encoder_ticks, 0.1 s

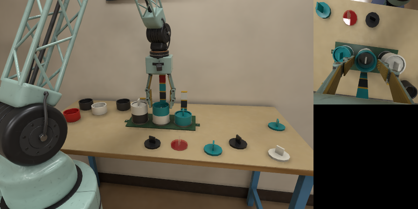R joints 35 27 122 0 30 -22, 536 -354 895, 0 0 -100, 23 97 0, 93. Torso joints 33. Base. Camera -392 -301 1289, 92 -3 -39, -5 -100 -3
2445,2361,3437,2048,2393,1801,93,33,0,0,2048

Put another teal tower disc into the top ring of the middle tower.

2454,2336,3428,2048,2428,1792,93,33,0,0,2048
